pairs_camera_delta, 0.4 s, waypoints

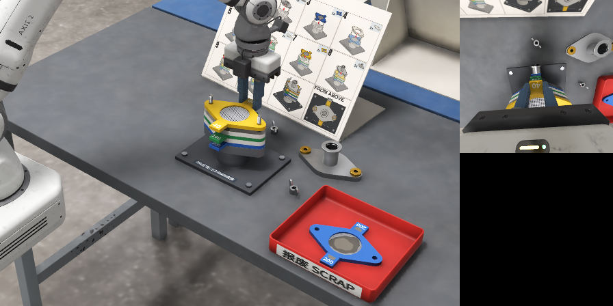R 43 -109 1596, -2 81 59, 79 37 -48, 25. Base. Camera 978, 2 -81 -59

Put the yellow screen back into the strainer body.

position x=+0 y=+7 z=+6 rotation rx=+0.2 ry=-0.1 rz=+0.1 grip=+14
